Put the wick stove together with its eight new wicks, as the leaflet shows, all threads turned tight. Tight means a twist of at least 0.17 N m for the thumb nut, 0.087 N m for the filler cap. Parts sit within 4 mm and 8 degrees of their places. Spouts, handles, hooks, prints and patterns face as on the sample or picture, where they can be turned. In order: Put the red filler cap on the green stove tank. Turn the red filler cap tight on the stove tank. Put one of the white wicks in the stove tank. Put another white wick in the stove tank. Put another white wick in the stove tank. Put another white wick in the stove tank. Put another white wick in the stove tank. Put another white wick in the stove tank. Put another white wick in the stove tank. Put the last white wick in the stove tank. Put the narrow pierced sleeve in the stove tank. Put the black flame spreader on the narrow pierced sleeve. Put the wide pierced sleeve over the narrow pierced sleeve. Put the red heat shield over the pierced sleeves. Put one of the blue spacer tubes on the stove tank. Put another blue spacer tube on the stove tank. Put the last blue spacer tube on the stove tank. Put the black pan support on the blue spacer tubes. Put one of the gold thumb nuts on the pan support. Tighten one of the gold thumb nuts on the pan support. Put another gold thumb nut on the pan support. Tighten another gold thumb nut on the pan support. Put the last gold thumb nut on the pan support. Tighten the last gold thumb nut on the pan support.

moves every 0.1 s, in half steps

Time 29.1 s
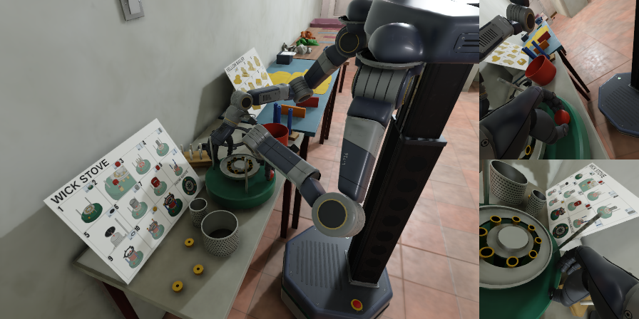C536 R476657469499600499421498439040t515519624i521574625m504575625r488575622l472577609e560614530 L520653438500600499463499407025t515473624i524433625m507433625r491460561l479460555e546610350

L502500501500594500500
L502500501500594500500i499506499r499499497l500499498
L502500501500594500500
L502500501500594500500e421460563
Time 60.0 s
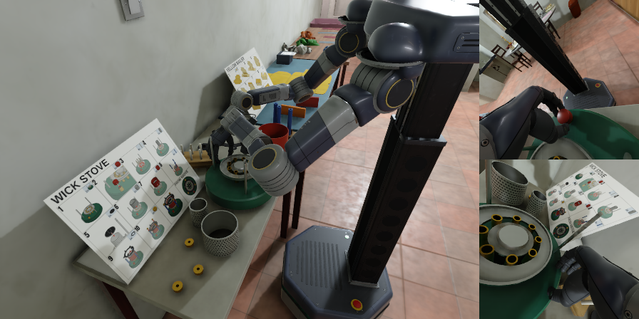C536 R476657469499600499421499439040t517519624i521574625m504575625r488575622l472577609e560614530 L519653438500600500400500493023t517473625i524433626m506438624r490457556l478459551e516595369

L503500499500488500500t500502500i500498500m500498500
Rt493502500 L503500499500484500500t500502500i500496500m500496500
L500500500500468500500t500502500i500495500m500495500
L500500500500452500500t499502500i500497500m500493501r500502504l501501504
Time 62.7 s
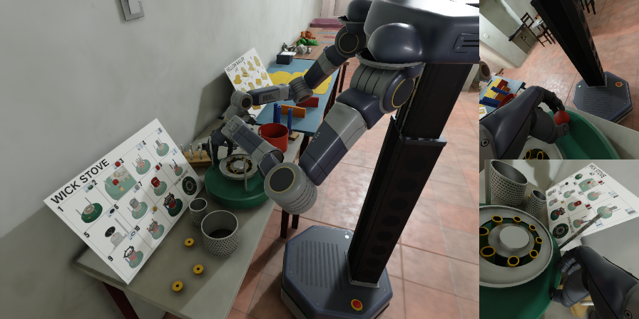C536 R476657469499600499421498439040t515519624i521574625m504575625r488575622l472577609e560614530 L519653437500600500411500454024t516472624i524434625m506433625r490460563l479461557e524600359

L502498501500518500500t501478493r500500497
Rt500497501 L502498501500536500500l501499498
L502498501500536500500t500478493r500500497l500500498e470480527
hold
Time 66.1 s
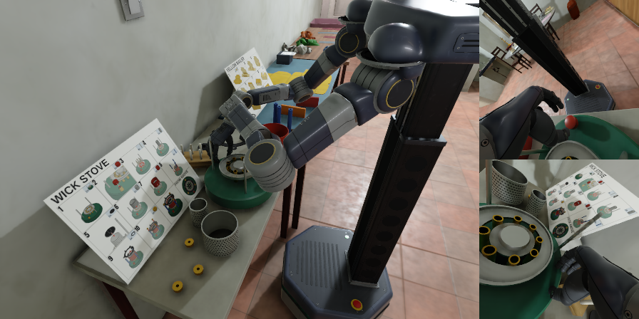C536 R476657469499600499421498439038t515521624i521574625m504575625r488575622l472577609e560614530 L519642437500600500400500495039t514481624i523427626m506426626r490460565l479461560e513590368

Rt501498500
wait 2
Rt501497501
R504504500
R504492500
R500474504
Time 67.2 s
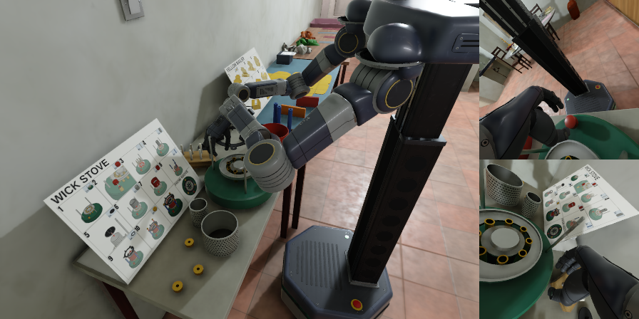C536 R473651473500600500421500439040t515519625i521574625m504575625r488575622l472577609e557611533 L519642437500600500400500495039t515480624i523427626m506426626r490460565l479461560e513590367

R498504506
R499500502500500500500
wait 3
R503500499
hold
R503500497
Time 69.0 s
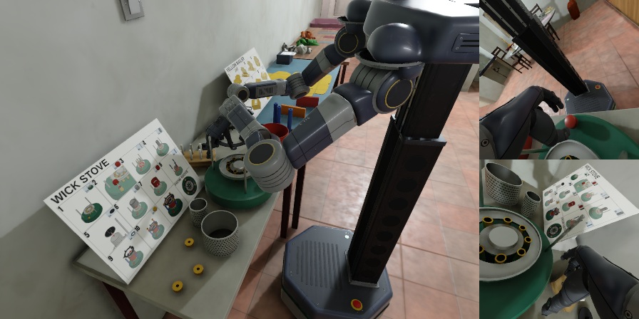C536 R473651473500600500421500439070t515490624i515605624m506544578r490539575l479539573e557611533 L519642437500600500400500495039t515480624i523427626m506426626r490460565l479461560e513590367

Rm500500496r500500495l501499490
Rm500500498r500501495l500500494
R502498501t500506502i500494502l500500496 L503498499
R491492507t500511502i500483502 L501478498500494500500
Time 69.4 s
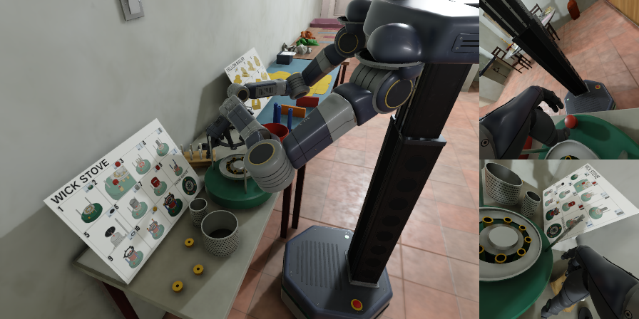C536 R473651473500600500421500439070t515489623i515604624m506544574r490540567l479539560e557611533 L519642437500600500400500495039t515480624i523427626m506426626r490460565l479461560e513590367

R479482515t500511501i500483501 L500452496500484500500
R468474522t500511500i500489500 L494430478500474500500
R457468526t500509500i500490500 L486418460500468500500e512468447
R460474525t500510500i500488500 L482430452500466500500e515456439
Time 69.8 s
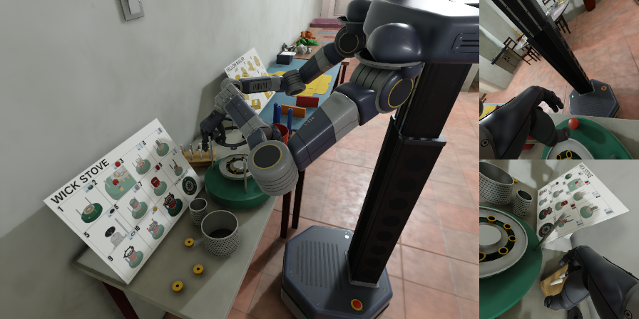C536 R466646478500600500421500439045t515504625i515585626m506544574r490540566l479539560e552606534 L517628433500600500403500477039t515480624i523427626m506426626r490460565l479461560e515586359

R471488519t500510500i500489500 L482450452500468500500e520456439
R485498511t500509500i500488500 L482466452500466500500e528472445
Rt500509500i500488500 L482476452498464499500e538490448
Rt500509500i500494500 L481480450500464500500e543496452
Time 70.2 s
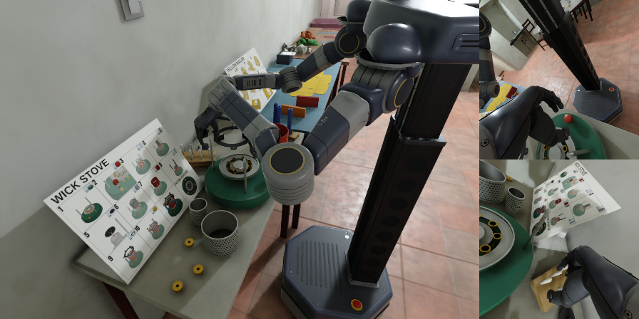C536 R461645480500600500421500439028t515514625i515572626m506543574r490540566l479539560e549604534 L513620423500600500410500455039t515480624i523427626m506426626r490460565l479461560e522580346

Rt500510500i500495500 L480484447500464500500e546498454
Rt500511500 L478488442500464500500e549498457
Rt500508498i501489497m500500499r500500499l500500499 L475490438500464500500e550498460
Rt500503499i500499499m500501500l501500500 L473492433500464500500e551498464
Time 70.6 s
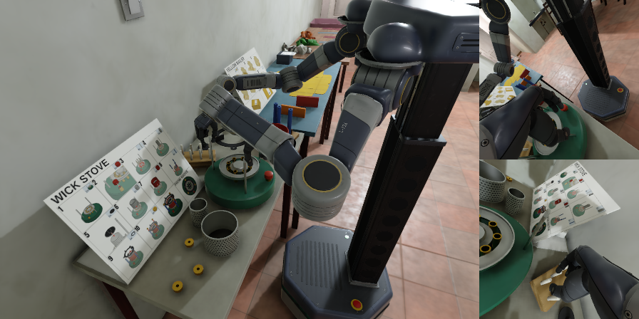C536 R461645480500600500421500439013t515526625i515565626m506543574r490540566l479539560e549604534 L508617411500600500427500432039t515480624i523427626m506426626r490460565l479461560e533579336

Rt500502500m500500501l501500500 L472496429500464500500e551502469
Ri499504501m500500501l500500501 L473498427498464499500e547500473
L472500429498464499500e544498476
L473500433499464502500e542498480
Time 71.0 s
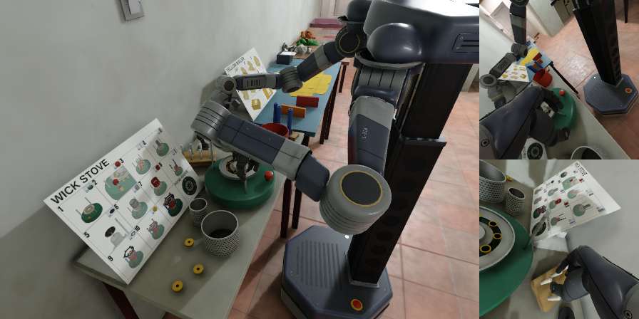C536 R461645480500600500421500439009t515529624i515564625m506544575r490540566l479539560e549604534 L500616392500600500452500412039t515480624i523427626m506426626r490460565l479461560e545579329

L474500436499464502500e538500485
L476502441500464500500e533500487
L478504446500464500500
L481504451498464499500
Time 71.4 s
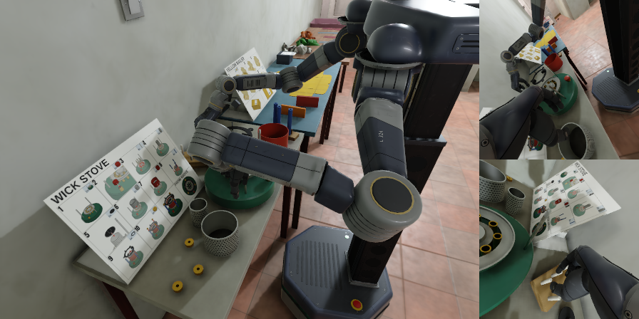C536 R461645480500600500421500439009t515530625i515564625m506544575r490540566l479539560e549604534 L494617379500600501478501402039t515480624i523427626m506426626r490460565l479461560e554580325

L483504455497464501500
L482508452499472502500
L478514446500480500500e510498497
L481524451500484500500
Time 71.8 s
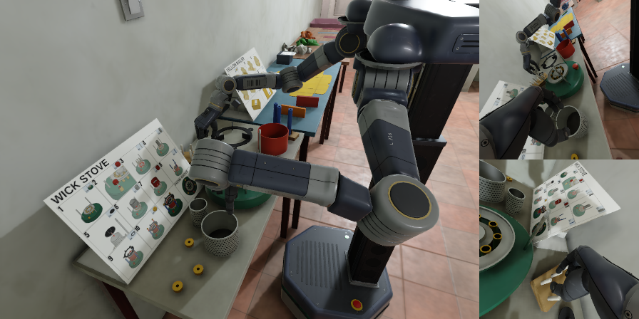C536 R461645480500600500421500439009t515530625i515564625m506544575r490540566l479539560e549604534 L489619367500600500500500400039t515480624i523427626m506426626r490460565l479461560e558581324

L486530464499486502500
L493522480499492502500
hold
hold
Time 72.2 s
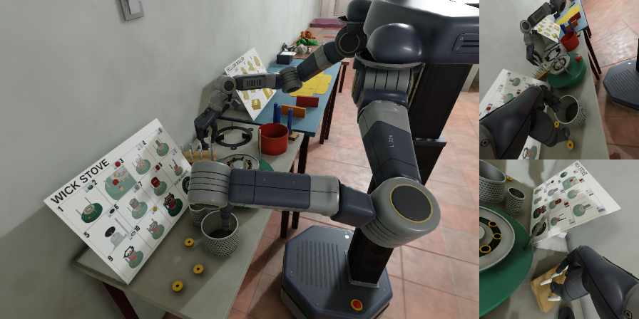C536 R461645480500600500421500439009t515530625i515564625m506544575r490540566l479539560e549604534 L486624362500600500507500400039t515480624i523427626m506426626r490460565l479461560e560583325

hold
hold
hold
R503498503 L503496503
hold
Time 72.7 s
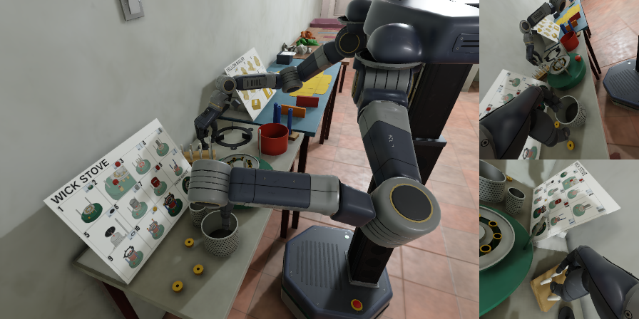C536 R461645480500600500421500439009t515530625i515564625m506544575r490540566l479539560e549604534 L487624362500600500507500400039t515480624i523427626m506426626r490460565l479461560e560582325

hold
hold
R501518503
R501536503
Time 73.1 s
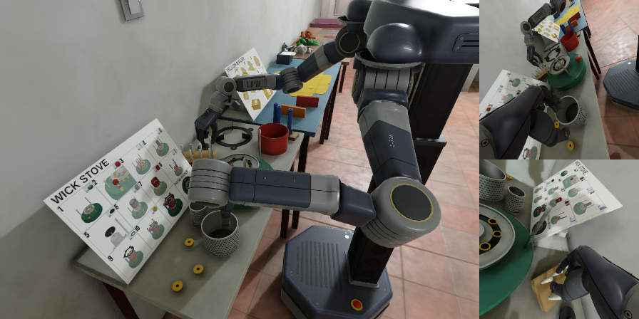C536 R461648481500600500421500439009t515530625i515564625m506544575r490540566l479539560e550604533 L487624362500600500507500400039t515480624i523427626m506426626r490460565l479461560e560582325

R504540501
R502532501
R501518503
hold
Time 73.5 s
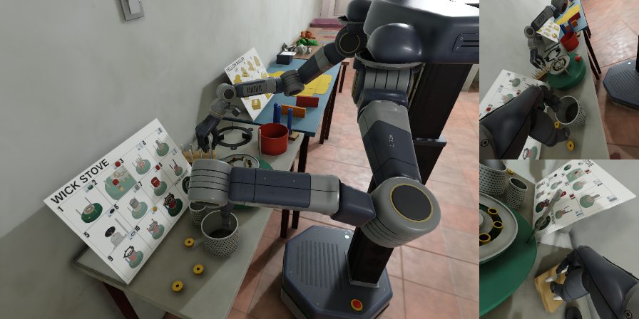C536 R461654481500600500421500439009t515530625i515564625m506544575r490540566l479539560e551607532 L487624362500600500507500400039t515480624i523427626m506426626r490460565l479461560e560582325

hold
R504498501
Rt500505500i500497500
Rt500506500i500496500
Rt500506500
Rt500505500i501496500
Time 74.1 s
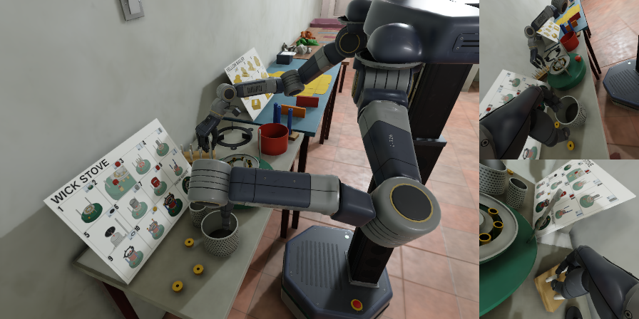C536 R461654481500600500421500439002t515535625i516560625m506544575r490540566l479539560e551607532 L487624362500600500507500400039t515480624i523427626m506426626r490460565l479461560e560582325

Rt500505500i501496500
Rt500505500
Rt500503499m500500499l500500499
Rt501507497i501493497m500500497r500500498l500500498
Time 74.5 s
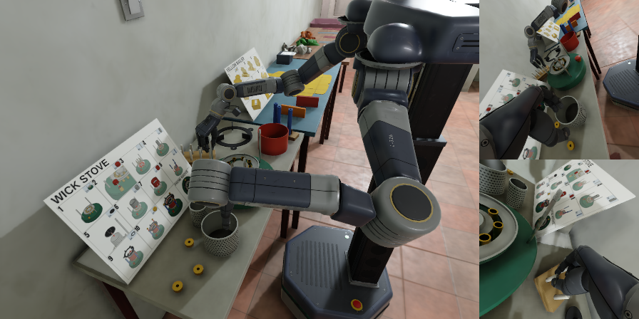C536 R461654481500600500421500439000t515538625i516559626m506544575r490540566l479539560e551607532 L487624362500600500507500400039t515480624i523427626m506426626r490460565l479461560e560582325

Rt501510496i501489496r500500497l501500497
Rt501510496m500500497r500500497
R502496501t501511496m500500497r500500497l501501497
R502478501i502490497m500500497r500500497
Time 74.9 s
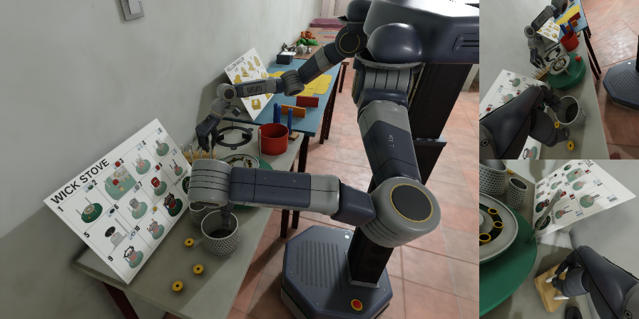C536 R461654481500600500421500439000t516539624i516558625m506544571r490540562l479540557e551607532 L487624362500600500507500400039t515480624i523427626m506426626r490460565l479461560e560582325

R502456501m500500497r500500497l500500498
R503436503500504500500m500500497r500500497l500500498e488476515
R504422501500510500500e484470518
R504412500500514500500i501489496m500500497r499501498l500501498e481470514
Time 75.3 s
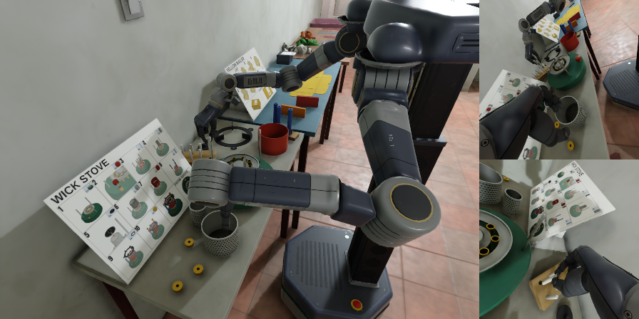C536 R461641481499600500419500442000t516539624i516558625m506544567r491540559l479540554e549602535 L487624362500600500507500400039t515480624i523427626m506426626r490460565l479461560e560582325

R506406496500516500500e479470511
R516406481500520500500t501510497m500500497l500501498e479472505
R530416462499522502500r500501499e478476496
R542440443499524502500e480486486
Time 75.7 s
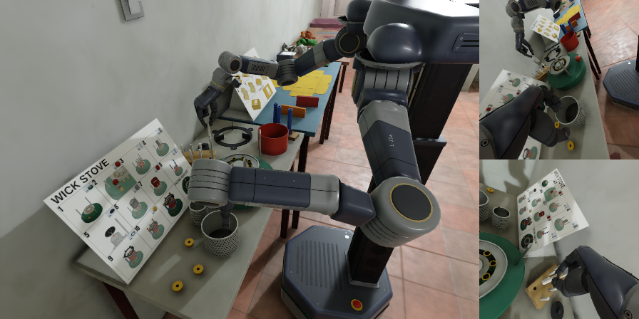C536 R464623477499600500412499453000t516539624i516558625m506544564r490541557l478541552e545596536 L487624362500600500507500400039t515480624i523427626m506426626r490460565l479461560e560582325

R551464430498526499500e478496474
R556486423498526499500m500501499r500501499e478504463
R557504421500524500500e481510456
R553526426499524502500e489518453
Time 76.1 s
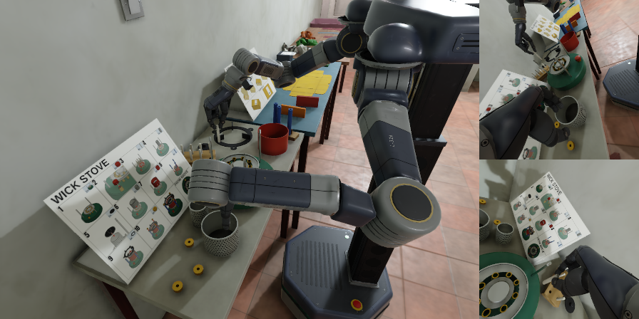C536 R476617459498600500404498473000t516539624i516558625m507545563r490542556l478541551e540597529 L487624362500600500507500400039t515480624i523427626m506426626r490460565l479461560e560582325

R547544437499524502500e496526455
R530550462500518500500e504526469 L503498503
R515544484500510500500e508520484
R505524498
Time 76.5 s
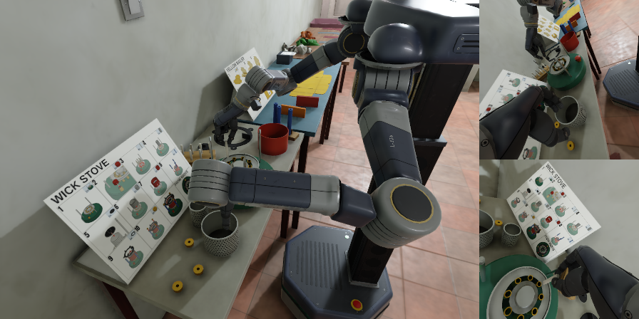C536 R483627450497600500401497486000t516539624i516558625m507545563r490542556l478541551e541602522 L487624362500600500507500400039t515480624i523427626m506426626r490460565l479461560e560582325

hold
hold
R502500501
hold
hold
